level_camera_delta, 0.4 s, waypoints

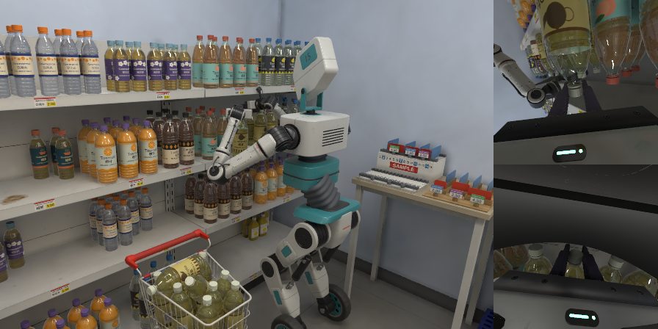R -44 271 2182, -71 19 68, 69 0 72, 30. L -23 272 1919, 6 12 99, -100 -1 6, 30. Base. Camera 1423, 1 28 96, 100 -3 0

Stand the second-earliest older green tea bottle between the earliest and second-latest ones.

R489507515500504501470 L501498499500500500470 B500500500
